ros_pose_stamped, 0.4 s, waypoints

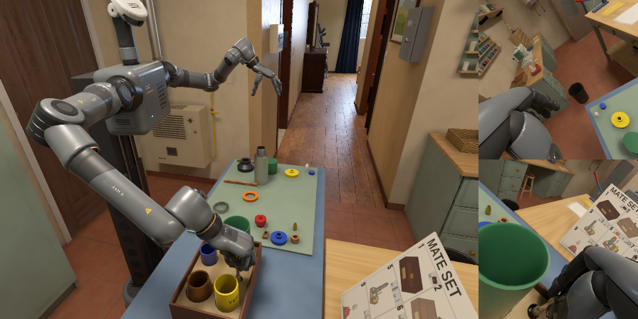R 515 -545 123, -1 5 -100, 100 -2 -1, 7, tips 16 31 123, 24 54 125, 6 54 124, -13 40 60. L 566 215 377, 0 0 -100, -100 0 0, 96, tips 17 13 122, 29 -106 123, 6 -107 125, -18 -107 121. Base. Camera 589 -1009 663, -12 88 -46, 99 11 -4
right_pose: {position: {x: 0.5147, y: -0.5454, z: 0.1228}, orientation: {x: -0.714, y: -0.700, z: -0.012, w: 0.022}}
right_gripper: {position: 0.0070}
right_thumb: {thumb_x: 0.0157, thumb_y: 0.0307, thumb_z: 0.1233}
right_index: {index_x: 0.0241, index_y: 0.0539, index_z: 0.1249}
right_middle: {middle_x: 0.0056, middle_y: 0.0544, middle_z: 0.1239}
right_ring: {ring_x: -0.0132, ring_y: 0.0400, ring_z: 0.0597}
left_pose: {position: {x: 0.5661, y: 0.2151, z: 0.3767}, orientation: {x: 0.707, y: -0.707, z: 0.000, w: 0.000}}
left_gripper: {position: 0.0960}
left_thumb: {thumb_x: 0.0170, thumb_y: 0.0127, thumb_z: 0.1220}
left_index: {index_x: 0.0291, index_y: -0.1060, index_z: 0.1235}
left_middle: {middle_x: 0.0056, middle_y: -0.1069, middle_z: 0.1246}
left_ring: {ring_x: -0.0180, ring_y: -0.1070, ring_z: 0.1210}
base: {forward: 0.0000, left: 0.0000, turn_left: 0.000}

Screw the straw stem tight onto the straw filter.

right_pose: {position: {x: 0.5177, y: -0.5452, z: 0.1216}, orientation: {x: -0.734, y: -0.679, z: -0.014, w: 0.022}}
right_gripper: {position: 0.0068}
right_thumb: {thumb_x: 0.0157, thumb_y: 0.0298, thumb_z: 0.1233}
right_index: {index_x: 0.0241, index_y: 0.0545, index_z: 0.1244}
right_middle: {middle_x: 0.0056, middle_y: 0.0545, middle_z: 0.1241}
right_ring: {ring_x: -0.0133, ring_y: 0.0400, ring_z: 0.0603}
left_pose: {position: {x: 0.5668, y: 0.2149, z: 0.3763}, orientation: {x: 0.707, y: -0.707, z: 0.000, w: 0.000}}
